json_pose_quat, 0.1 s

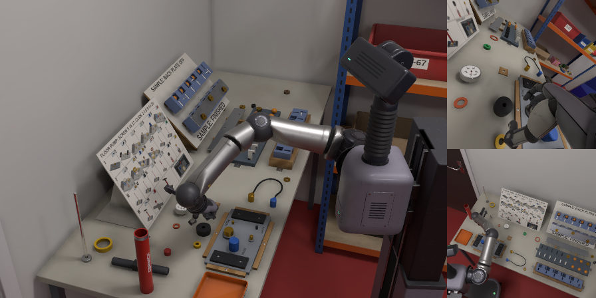R 515 -109 78, 20 -15 -97, -72 -69 -4, 30, tips 13 10 91, 13 68 91, 5 37 62, -8 34 56. Base. Camera 400 1149 1126, 3 -85 -53, -100 -4 0
{"arm": {"position": [0.515, -0.109, 0.078], "rotation": [0.032, 0.912, -0.391, 0.122], "gripper": 0.030, "thumb": [0.013, 0.010, 0.091], "index": [0.013, 0.068, 0.091], "middle": [0.005, 0.037, 0.062], "ring": [-0.008, 0.034, 0.056]}, "base": [0.000, 0.000, 0.000]}

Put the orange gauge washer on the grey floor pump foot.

{"arm": {"position": [0.522, -0.113, 0.077], "rotation": [0.026, 0.943, -0.305, 0.132], "thumb": [0.013, 0.010, 0.090], "middle": [0.005, 0.037, 0.063]}}
